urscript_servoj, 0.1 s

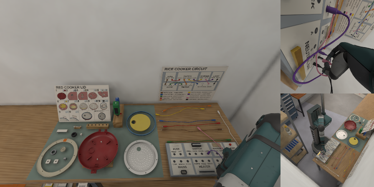R joints 43 61 127 -77 -73, 414 -367 75, 11 -89 -45, 99 12 0, 0, tips 16 35 106, 19 55 108, 7 46 62. Torso joints 723. Base. Camera 23 182 883, 74 8 -66, 10 -99 0
servoj([0.7483, 1.0647, 2.2222, -1.3488, -1.2827])
rq_move(255)
set_thumb([0.016, 0.035, 0.106])
set_index([0.019, 0.055, 0.108])
set_middle([0.007, 0.046, 0.062])
set_torso([0.723])
set_base([0.000, 0.000, 0.0000])

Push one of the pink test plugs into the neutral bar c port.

servoj([0.7482, 1.0558, 2.2287, -1.3476, -1.2829])
set_thumb([0.019, 0.055, 0.094])
set_index([0.024, 0.035, 0.091])
set_base([0.000, 0.000, -0.0003])
